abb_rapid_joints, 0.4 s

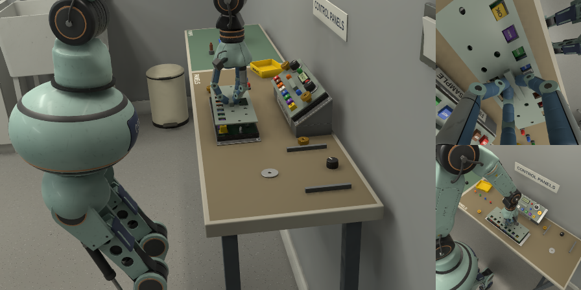R joints 14 18 128 2 29 -137, 342 -95 60, -3 -1 -100, -52 85 1, 5, tips 0 -5 146, 15 12 146, -6 3 145. Torso joints 289. Base. Camera 231 -1361 542, 4 90 -43, 99 -8 -7
MoveAbsJ [14.4,17.7,128.3,1.8,28.7,-137.3], vmax, fine, tool0;
g_MoveTo 4.8;
Set_thumb [0.0,-5.4,145.8];
Set_index [15.4,11.6,146.1];
Set_middle [-5.7,3.2,145.5];
Set_torso [289.5];
Set_base [0.0,0.0,0.0];

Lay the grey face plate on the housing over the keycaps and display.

MoveAbsJ [14.2,17.6,128.9,1.0,27.7,-137.2], vmax, fine, tool0;
g_MoveTo 14.9;
Set_thumb [0.0,13.7,133.5];
Set_index [-10.1,-5.5,128.6];
Set_middle [18.5,-10.3,126.0];
Set_base [-0.1,0.1,0.0];
